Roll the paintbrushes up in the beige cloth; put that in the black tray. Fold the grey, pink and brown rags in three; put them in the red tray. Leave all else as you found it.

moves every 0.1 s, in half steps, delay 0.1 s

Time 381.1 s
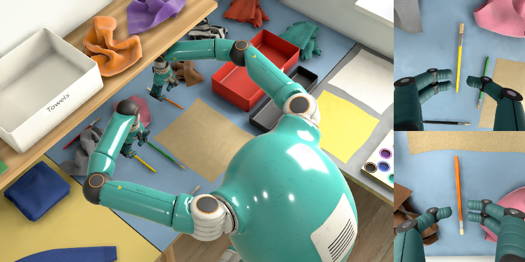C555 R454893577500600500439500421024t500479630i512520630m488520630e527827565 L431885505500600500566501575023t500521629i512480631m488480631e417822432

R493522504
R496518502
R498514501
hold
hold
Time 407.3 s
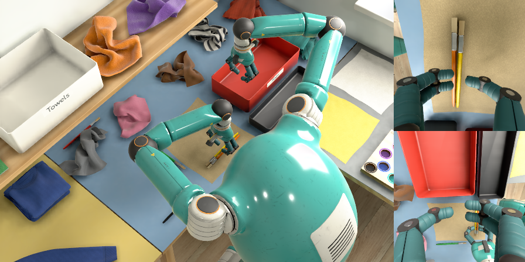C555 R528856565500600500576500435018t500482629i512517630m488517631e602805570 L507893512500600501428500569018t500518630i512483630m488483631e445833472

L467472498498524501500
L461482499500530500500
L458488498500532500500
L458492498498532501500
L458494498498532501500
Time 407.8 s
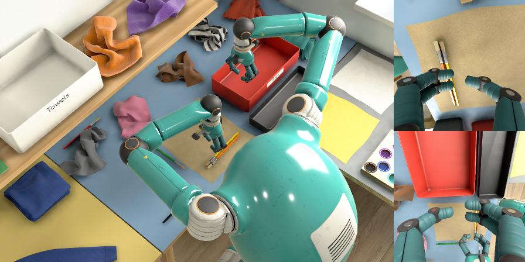C555 R528856565500600500576500435018t500482629i512517630m488517631e602805570 L497889512500600500447500585018t500518630i512483630m488483631e438829466

L459496500500532500500
L461500499500532500500
L461504499500532500500
L462504501501532502500
L462504501501532502500
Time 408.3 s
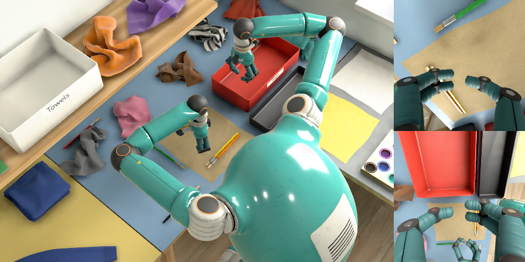C555 R528856565500600500576500435018t500482629i512517630m488517631e602805570 L486889512500600500475500597018t500518630i512483630m488483631e432828460

L462504501498532501500
L461504499498530501500
L462504498500532500500
L462504498500532500500
L461504499500532500500
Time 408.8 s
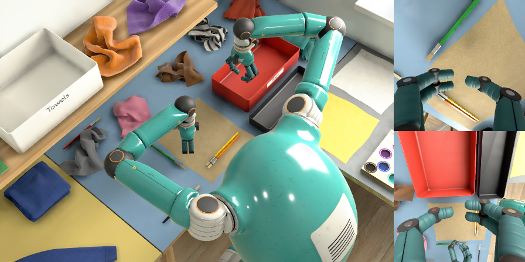C555 R528856565500600500576500435018t500482629i512517630m488517631e602805570 L476890511500600499505501600018t500518630i512483630m488483631e428828455

L461504499500532500500
L462502501500532500500
L462502501501532502500
L463504500501532502500
L462504498500532500500
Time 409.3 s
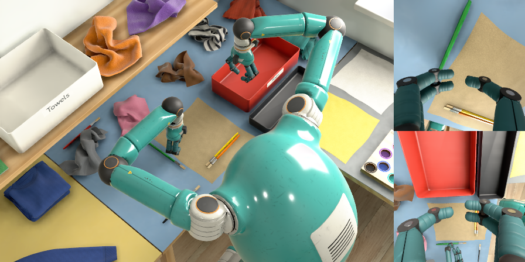C555 R528856565500600500576500435018t500482629i512517630m488517631e602805570 L466891511500600500534500594018t500518630i512483630m488483631e424828449

L461504499500532500500
L461506499500530500500
L463512500500530500500e492496486
L466520500500528500500
L472524499501520502500
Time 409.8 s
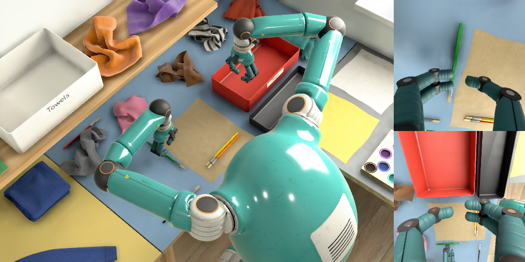C555 R528856565500600500576500435018t500482629i512517630m488517631e602805570 L456894511500600500560500580018t500518630i512483630m488483631e422828445

L483524498500514500500
L491514500
hold
L500500500
hold
hold
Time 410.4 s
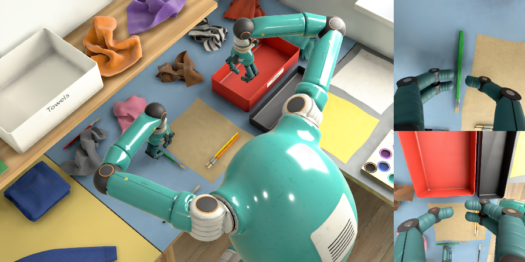C555 R528856565500600500576500435018t500482629i512517630m488517631e602805570 L453897511500600500564500577018t500518630i512483630m488483631e422829444

L500502500
L500504500
L500508500
L500510500
L500510500
L500508500
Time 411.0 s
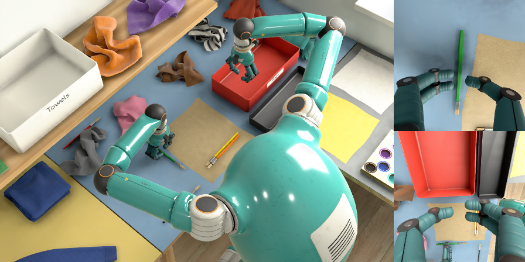C555 R528856565500600500576500435018t500482629i512517630m488517631e602805570 L453899511500600500564500577018t500518630i512483630m488483631e422831444

hold
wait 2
L500502500
L500504500
L500506500
L500506500
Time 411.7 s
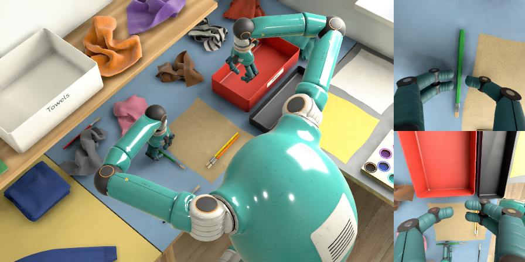C555 R528856565500600500576500435018t500482629i512517630m488517631e602805570 L453900511500600500564500577018t500518630i512483630m488483631e422831444

L500508500
L500508500
L500508500
L500506500
L500506500
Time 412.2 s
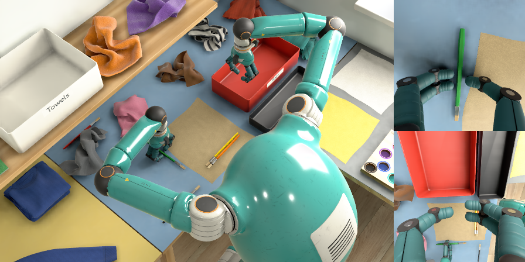C555 R528856565500600500576500435018t500482629i512517630m488517631e602805570 L453902511500600500564500577018t500518630i512483630m488483631e422832444

L500508500
L500500500
hold
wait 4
Lt500496500i500503500m500503500
Lt500494500i500505500m500505500
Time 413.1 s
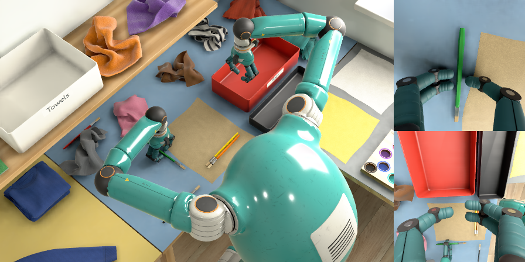C555 R528856565500600500576500435018t500482629i512517630m488517631e602805570 L453902511500600500564500577018t500518629i512483630m488483630e422832444

L500502500
Lt500496500i500505500m500505500
L500504500t500497500i500505500m500505500
Lt500502500i500505500
L500502500t500501500i500500499m500500499
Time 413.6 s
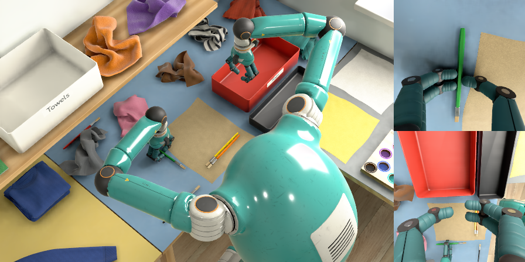C555 R529856565500600500576500435018t500482629i512517630m488517631e602805570 L453902511500600500564500577006t500512630i512489631m488489630e422832444

Lt500498498i500501499m500501499
Li500500499m500500499
L500502500t500497499i500501500m500502500
hold
Li500502500
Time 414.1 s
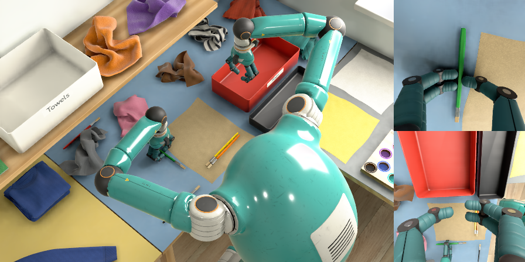C555 R528856565500600500576500435018t500482629i512517630m488517631e602805570 L453902511500600500564500577006t500512629i512490630m488489630e422832444

hold
L500504500t500497499
Li500502499m500502499
L500502500
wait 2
L500494500
L500486500
L500482500
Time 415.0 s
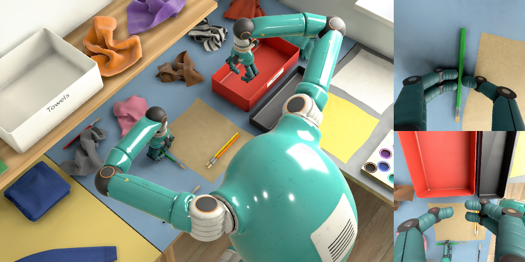C555 R528856565500600500576500435018t500482629i512517630m488517631e602805570 L453902511500600500564500577005t500512629i512490630m488489630e422832444

L500482500
L500480500
L500480500
L500482500
L500484500
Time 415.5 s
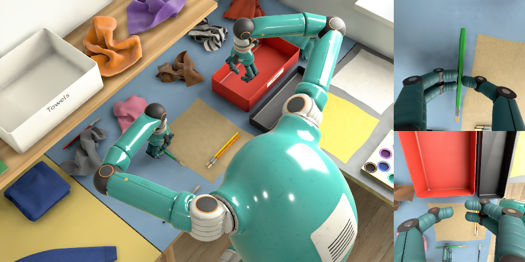C555 R528856565500600500576500435018t500482629i512517630m488517631e602805570 L453897511500600500564500577005t500512629i512490630m488489630e422829444

L500490500
L500496500
hold
hold
L507496501500494500500
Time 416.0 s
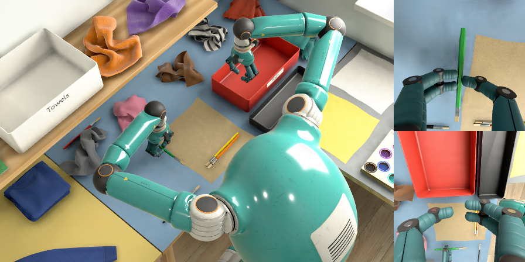C555 R528856565500600500576500435018t500482629i512517630m488517631e602805570 L453895511500600500564500577005t500512629i512490630m488489630e421828444

L517490502501486502500
L528484501501478502500
L535480501500472500500
L538482502500470500500
L538486502500468500500
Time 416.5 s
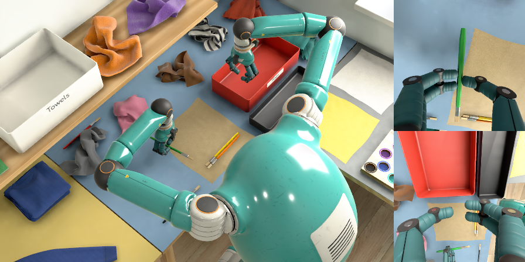C555 R528856565500600500576500435018t500482629i512517630m488517631e602805570 L460891511499600500547500588005t500512629i512490630m488489630e423827447

L535492501500468500500
L535498501499470498500
L532500501499470498500
L532500501500470500500
L532500501500470500500
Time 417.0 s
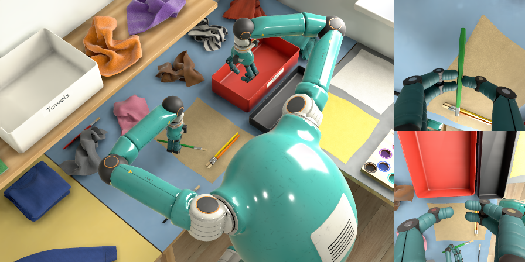C555 R528856565500600500576500435018t500482629i512517630m488517631e602805570 L469890511500600500519500598005t500512629i512490630m488489630e426827451

L534500500500468500500
L532500501500468500500
L532500501500470500500
L533502502500470500500
L533500502502468499500
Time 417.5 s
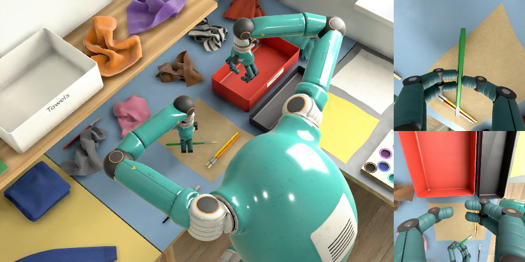C555 R528856565500600500576500435018t500482629i512517630m488517631e602805570 L478890512499600500490500600005t500512629i512490630m488489630e429828456

L532500501502468499500
L532500501500470500500e515498519
L534502500500470500500e515496519
L534500500500468500500
L532500501499470498500
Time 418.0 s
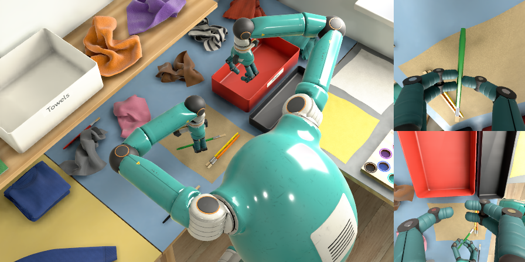C555 R528856565500600500576500435018t500482629i512517630m488517631e602805570 L487890512499600500461500592005t500512629i512490630m488489630e433828461

L533500502499470498500
L533500502502468499500
L532500501502468499500
L536506499500470500500
L538512498500472500500
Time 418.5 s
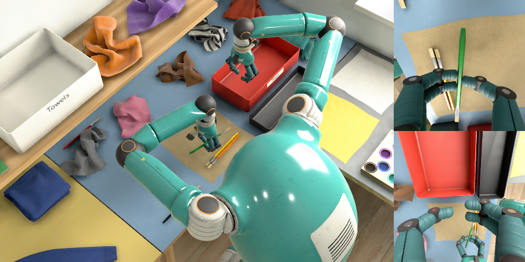C555 R528856565500600500576500435018t500482629i512517630m488517631e602805570 L497890512500600500437500577005t500512629i512490630m488489630e438830466

L537526496500476500500
L536538494500480500500
L526540497500486500500
L517534498500492500500
L508520498
